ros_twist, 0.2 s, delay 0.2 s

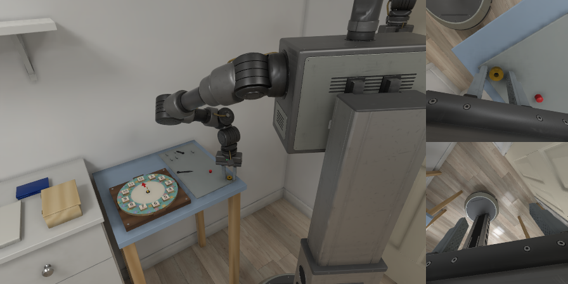R 453 -358 487, 0 0 -100, 0 -100 0, 110. L 324 304 21, 0 0 -100, 23 97 0, 35. Camera -621 376 755, 86 -1 -50, -3 -100 -4

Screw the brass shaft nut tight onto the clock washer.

right_twist: {linear: {x: 0.000, y: 0.000, z: 0.000}, angular: {x: 0.00, y: 0.00, z: 0.00}}
right_gripper: {position: 0.110}
left_twist: {linear: {x: 0.000, y: 0.000, z: 0.000}, angular: {x: 0.00, y: 0.00, z: 0.00}}
left_gripper: {position: 0.000}
